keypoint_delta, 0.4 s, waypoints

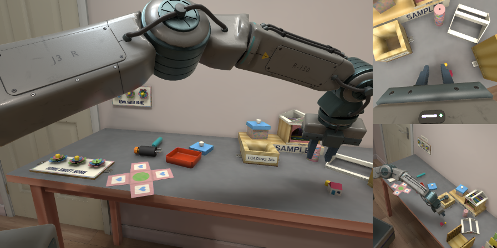R 364 203 456, 19 89 41, 91 0 -42, 30. Base. Camera 294, 1 26 96, 100 -2 0

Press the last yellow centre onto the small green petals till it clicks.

R538543493501497505502497506
